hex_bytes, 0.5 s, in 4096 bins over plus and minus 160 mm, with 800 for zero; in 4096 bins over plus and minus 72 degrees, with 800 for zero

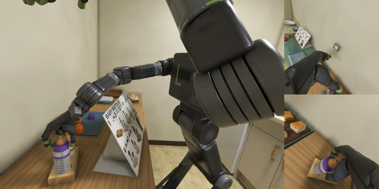R -276 335 427, 0 100 0, -99 0 -16, 57, tips 14 10 124, 25 82 126, 6 82 125, -10 41 57, -22 41 52. L -175 -105 298, -70 58 41, 43 -12 90, 96, tips 15 12 123, 21 -106 124, 4 -106 125, -13 -107 122, -28 -104 102. Base. Camera 1300, 2 26 97, 100 -9 0

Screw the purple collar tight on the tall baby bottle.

8077F57F97FD7FB2DF5DA80680E8008008008008007EE80180180682680A7E58448007FD801800800800000800800800800800800800800800800800800800800800800800800
